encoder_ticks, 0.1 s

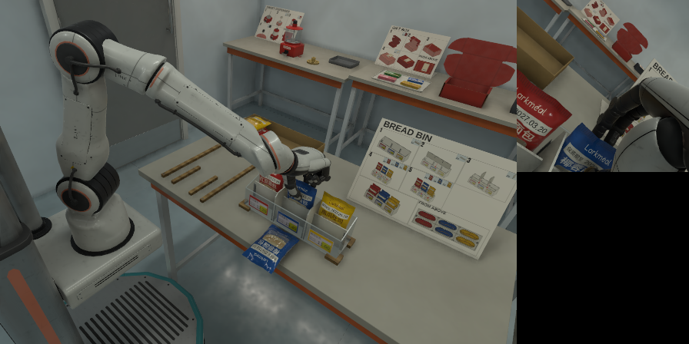R joints 59 7 115 56 49 -120, 492 -399 129, 28 -12 -95, 96 -2 28, 41, tips 21 35 177, 34 97 178, 9 97 178, -14 57 94, -30 55 85. Torso joints 387. Base. Camera -212 -718 723, 67 46 -59, 61 -79 7
2720,2124,3356,2689,2610,678,41,21,35,177,34,97,178,9,97,178,-14,57,94,-30,55,85,387,0,0,2048

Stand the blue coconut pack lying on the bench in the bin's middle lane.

2720,2102,3334,2639,2629,732,40,21,35,176,34,97,178,9,97,178,-14,57,93,-30,55,85,387,0,0,2048
